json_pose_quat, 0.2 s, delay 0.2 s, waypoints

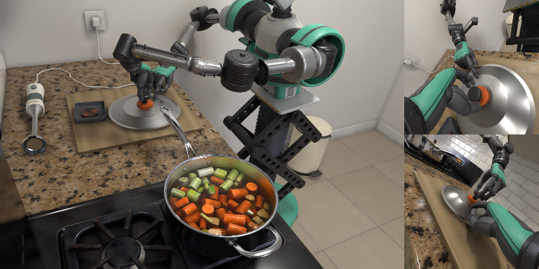R 454 -119 926, 35 31 -89, 68 57 46, 0, tips 33 78 95, 29 110 121, 5 40 64, -10 37 59, -22 37 54. L 540 -30 996, 0 0 -100, 57 82 0, 46, tips 15 -16 124, 24 -76 126, 6 -77 126, -10 -42 57, -22 -41 52. Base. Camera 800 932 1521, -38 -73 -57, -91 42 7
{"right": {"position": [0.454, -0.119, 0.926], "rotation": [0.097, 0.409, 0.881, 0.218], "gripper": 0.000, "thumb": [0.033, 0.078, 0.095], "index": [0.029, 0.110, 0.121], "middle": [0.005, 0.040, 0.064], "ring": [-0.010, 0.037, 0.059], "little": [-0.022, 0.037, 0.054]}, "left": {"position": [0.540, -0.030, 0.996], "rotation": [0.001, 0.301, 0.954, 0.001], "gripper": 0.046, "thumb": [0.015, -0.016, 0.124], "index": [0.024, -0.076, 0.126], "middle": [0.006, -0.077, 0.126], "ring": [-0.010, -0.042, 0.057], "little": [-0.022, -0.041, 0.052]}, "base": [0.000, 0.000, 0.000]}

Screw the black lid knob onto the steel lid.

{"right": {"position": [0.455, -0.119, 0.924], "rotation": [0.096, 0.410, 0.882, 0.213], "thumb": [0.033, 0.079, 0.094], "index": [0.028, 0.106, 0.123], "little": [-0.022, 0.037, 0.055]}, "left": {"position": [0.539, -0.028, 0.995], "rotation": [-0.001, 0.089, 0.996, 0.000], "gripper": 0.048, "thumb": [0.014, -0.016, 0.124], "index": [0.024, -0.077, 0.126], "middle": [0.006, -0.078, 0.126], "ring": [-0.010, -0.042, 0.062], "little": [-0.021, -0.039, 0.058]}, "base": [0.001, 0.000, 0.000]}
